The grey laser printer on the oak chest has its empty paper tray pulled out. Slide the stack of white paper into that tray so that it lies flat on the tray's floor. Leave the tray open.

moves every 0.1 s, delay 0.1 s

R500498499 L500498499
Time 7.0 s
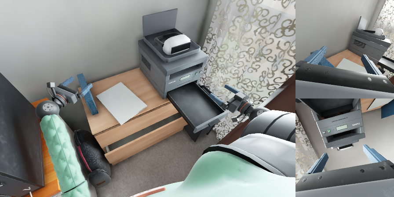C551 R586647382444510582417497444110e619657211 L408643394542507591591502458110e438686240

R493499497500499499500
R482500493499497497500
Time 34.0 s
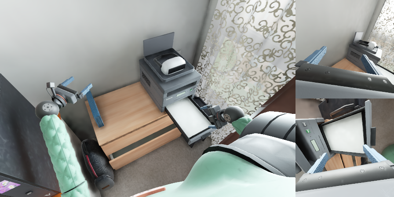C551 R584701373476585547539553425110e644643231 L408643394542507591591502458110e438686240

done
